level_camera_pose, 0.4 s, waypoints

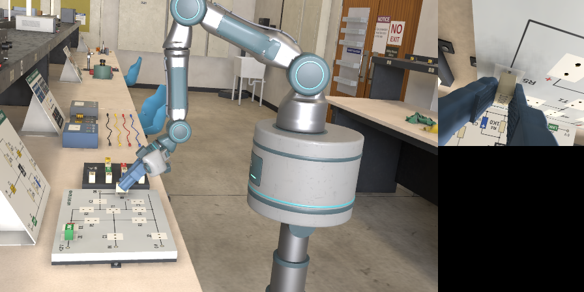R -254 534 1492, -63 76 -17, 23 -2 -97, 19. Base. Camera 597, 2 24 97, 100 -9 0
R436633623437576483523498403019 B500500500

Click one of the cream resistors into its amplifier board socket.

R437637623437576484523498403000
